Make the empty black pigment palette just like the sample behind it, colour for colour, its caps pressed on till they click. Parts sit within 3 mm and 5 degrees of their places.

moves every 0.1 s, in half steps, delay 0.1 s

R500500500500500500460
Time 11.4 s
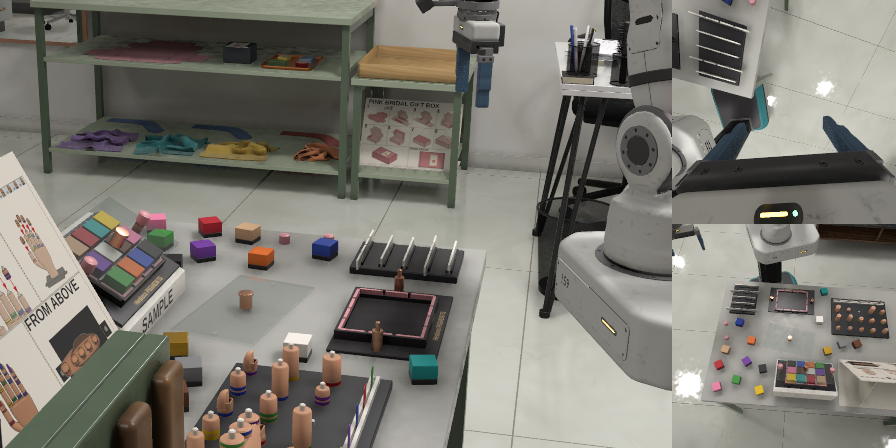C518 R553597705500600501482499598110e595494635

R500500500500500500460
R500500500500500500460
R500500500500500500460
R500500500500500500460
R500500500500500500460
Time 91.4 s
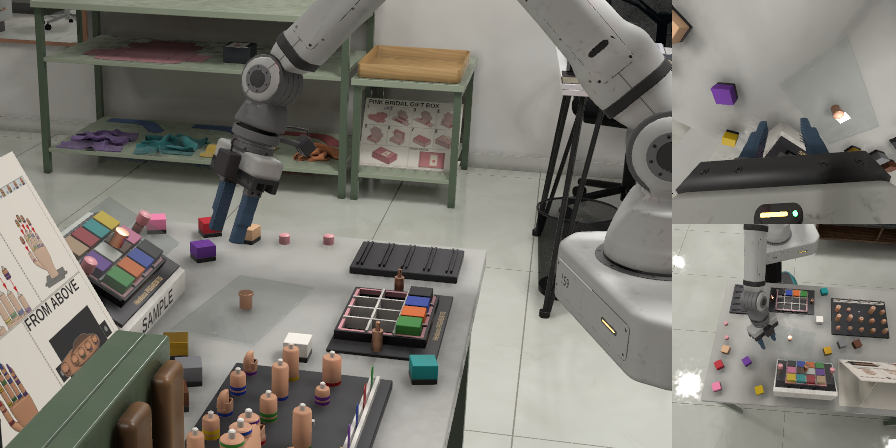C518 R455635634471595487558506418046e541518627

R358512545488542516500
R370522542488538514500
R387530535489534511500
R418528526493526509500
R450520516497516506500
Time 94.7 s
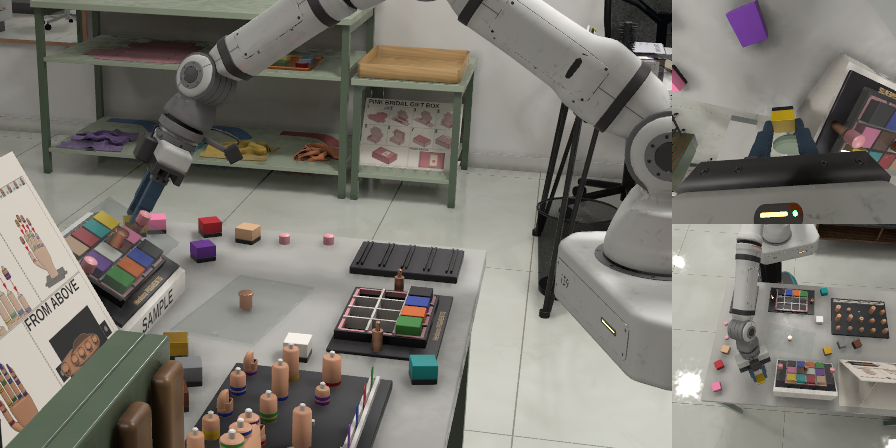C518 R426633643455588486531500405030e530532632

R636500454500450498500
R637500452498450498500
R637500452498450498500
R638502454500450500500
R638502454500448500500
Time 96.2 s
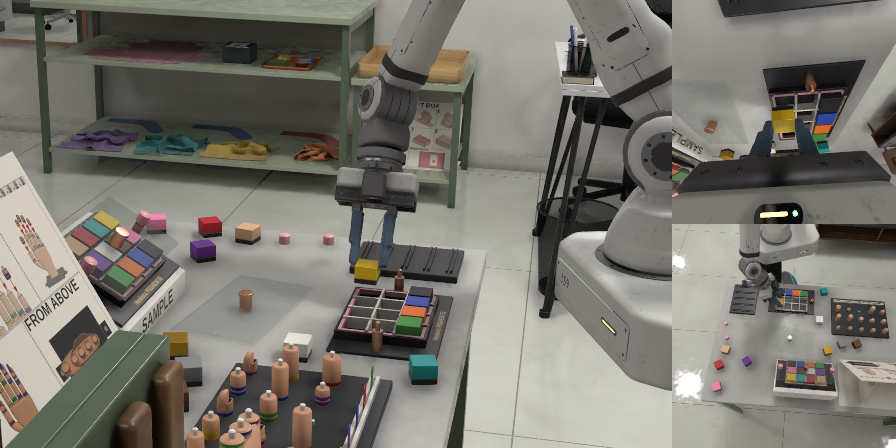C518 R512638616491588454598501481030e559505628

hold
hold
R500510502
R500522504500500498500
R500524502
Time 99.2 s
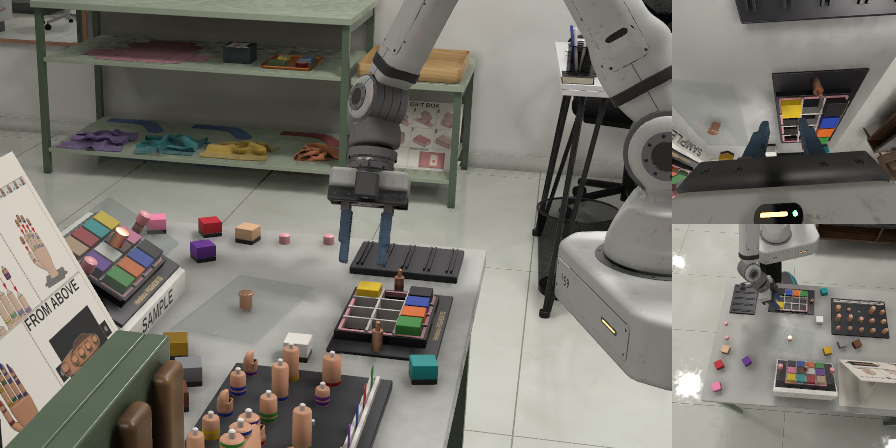C518 R509639618493590456599501485042e558505628

R401496566521470504500
R396502571525468503500
R394502571525468505500
R392502571525468503500
R392502573525468503500
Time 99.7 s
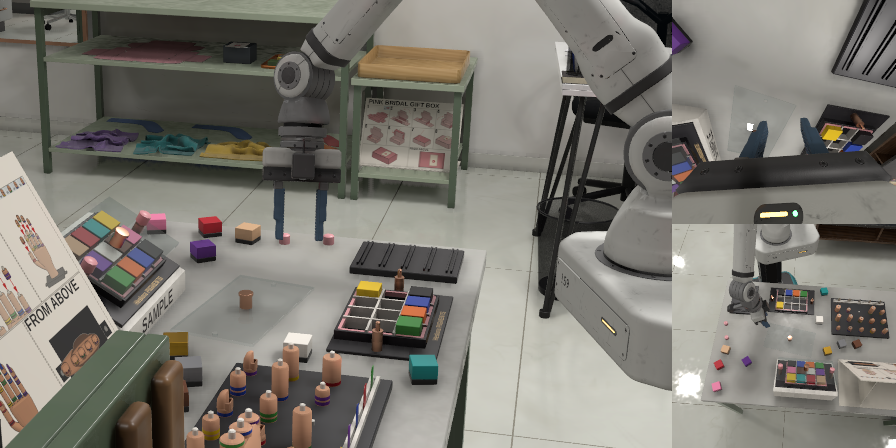C518 R483636634500596473599504513046e547514631

R392506571525468505500
R393512569523468505500
R403524564521472506500
R414530556519476504500
R438528540515482504500
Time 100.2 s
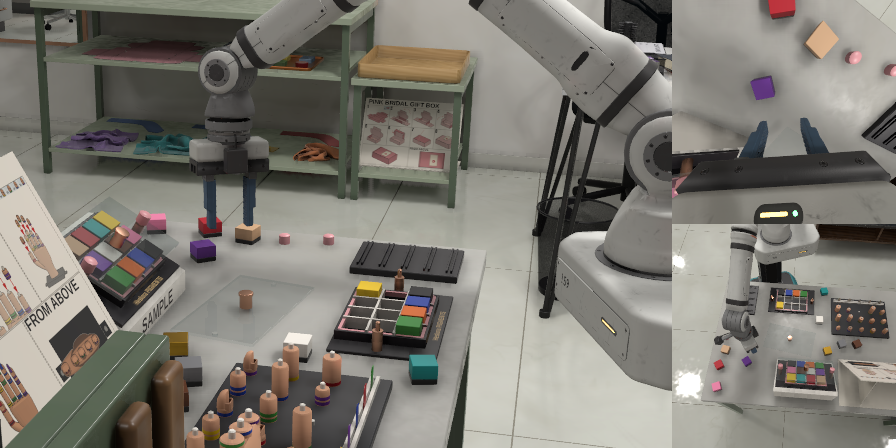C518 R457638652501600493592502539046e532530634

R461518525508488503500
R483510512504494502500
hold
hold
hold
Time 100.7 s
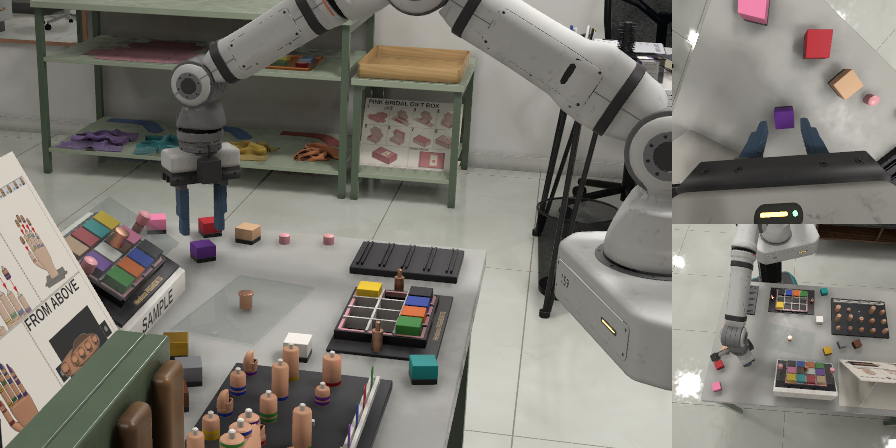C518 R447643658500600500588500548046e526540636

hold
R500508500
R502518498
R502528498500502500500
R502530498500502500492
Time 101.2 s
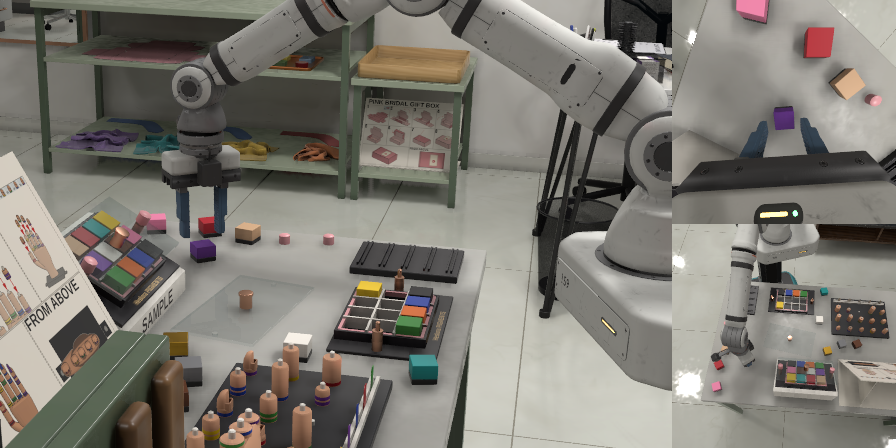C518 R447644658500600500588500548046e526540636

R500524500
R500514500
hold
R500502500
hold
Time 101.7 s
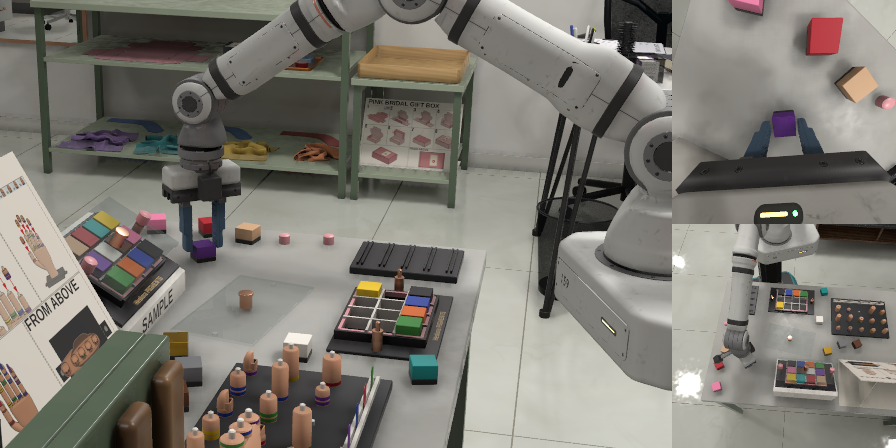C518 R447649657500600500588500547038e524542636

R500500502500500500462
hold
hold
hold
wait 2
R500484500
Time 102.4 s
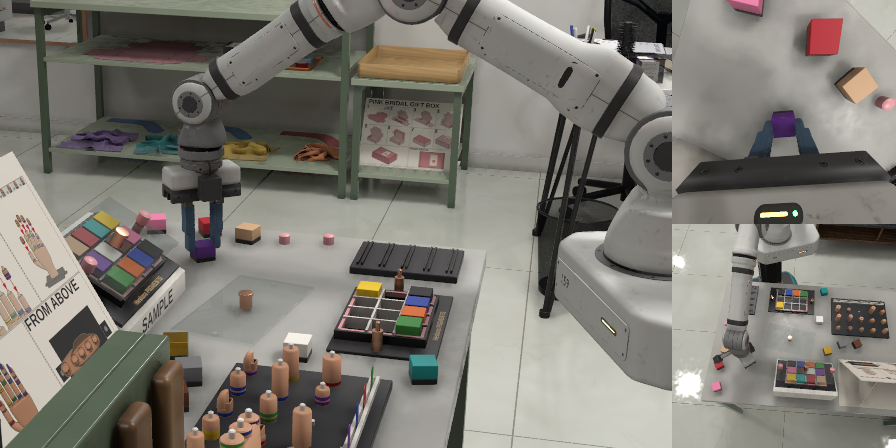C518 R447649658500600500588500547030e524543636

R502466498
R511440489500496500500
R523428477500492500500
R543434455500484498500
R563450434498476498500
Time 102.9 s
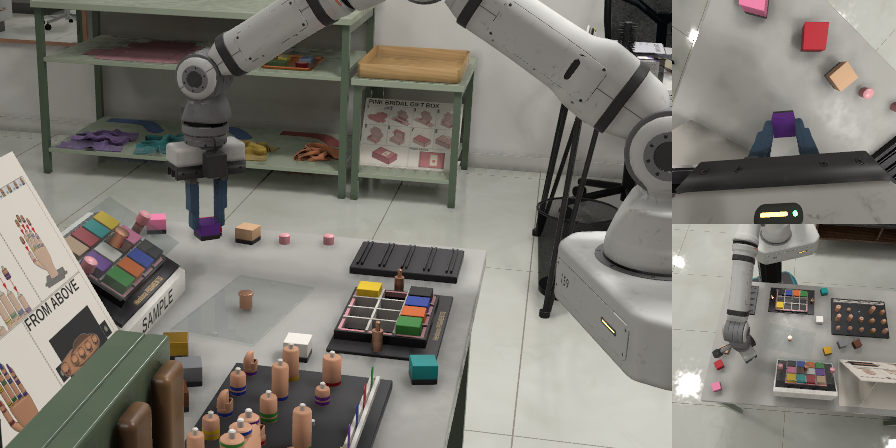C518 R450638655500600500586500550030e528536634

R580474414498468496500
R591488405498466496500
R597500400498464496500
R599500398498464496500
R599500398498462496500
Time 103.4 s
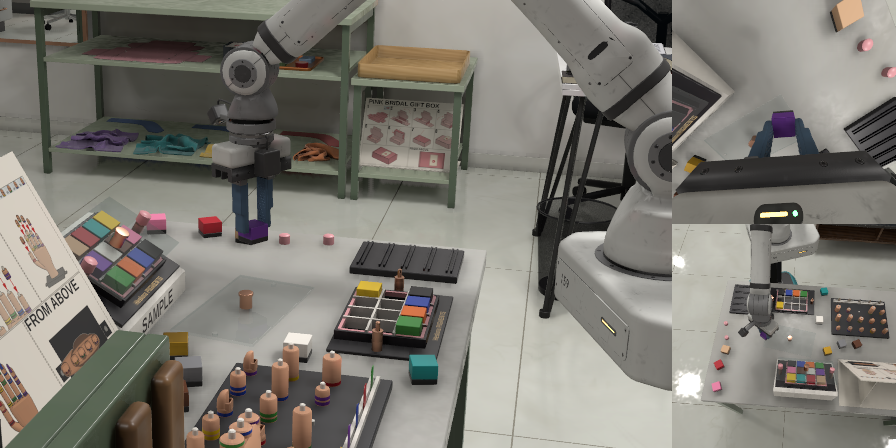C518 R469633635502600499571499570030e541517623

R597500398498462496500
R597500400498464496500
R597500400497464494500
R597506398497464494500
R595514400498464496500
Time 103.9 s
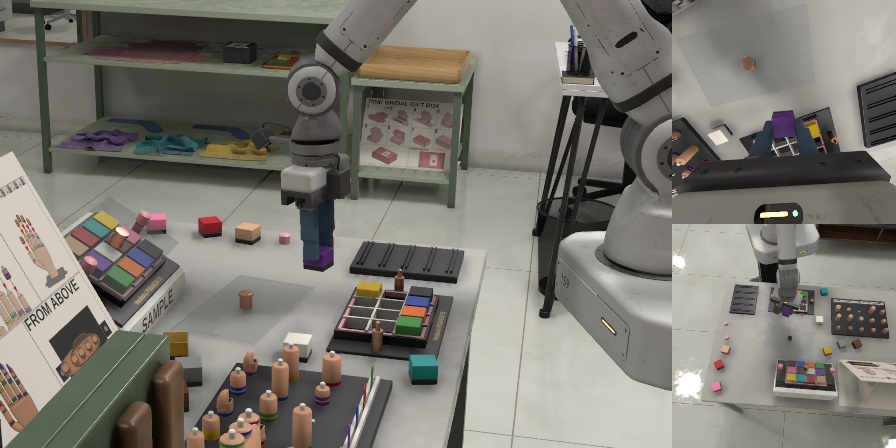C518 R496633608506600499543499590030e554506611

R588526407496466496500
R577534420496470496500
R554532443498480496500
R534522464500488498500
R516510482
